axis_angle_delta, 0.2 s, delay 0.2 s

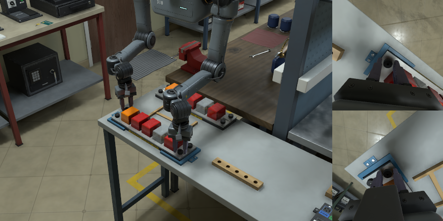R 321 -111 50, 0 0 -100, -87 49 0, 32. L 424 297 50, 0 0 -100, 36 -93 0, 33. Base. Camera 1496 1072 1154, -65 -51 -56, -62 79 -1

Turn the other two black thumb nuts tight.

right position: 0.0 -0.1 -1.0; rotation: 0.83 -0.18 -0.53 0.1; gripper: 1.8
left position: -0.1 -0.1 -1.0; rotation: 0.83 -0.26 -0.50 0.1; gripper: 1.8
base: 0.0 0.0 0.0
